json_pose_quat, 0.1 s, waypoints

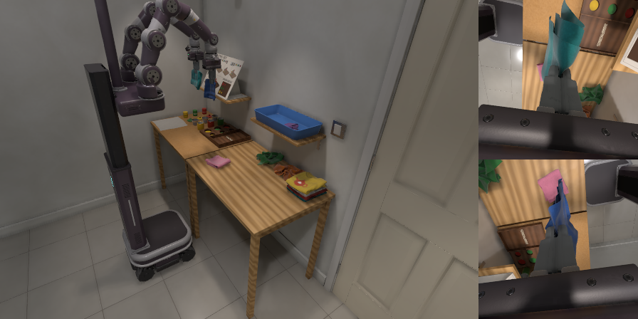R 424 -150 568, 1 0 -100, -100 0 -1, 3. L 470 160 562, 0 -1 -100, 100 -1 0, 3. Base. Camera -293 -1530 951, 48 72 -50, 84 -54 2
{"right": {"position": [0.424, -0.150, 0.568], "rotation": [0.001, -0.707, 0.707, -0.003], "gripper": 0.003}, "left": {"position": [0.470, 0.160, 0.562], "rotation": [0.003, 0.709, 0.705, -0.003], "gripper": 0.003}, "base": [0.000, 0.000, 0.000]}

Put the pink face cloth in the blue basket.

{"right": {"position": [0.425, -0.153, 0.567], "rotation": [0.001, -0.708, 0.706, 0.000], "gripper": 0.000}, "left": {"position": [0.471, 0.157, 0.562], "rotation": [0.000, 0.709, 0.706, -0.001], "gripper": 0.000}, "base": [0.000, 0.032, 0.000]}
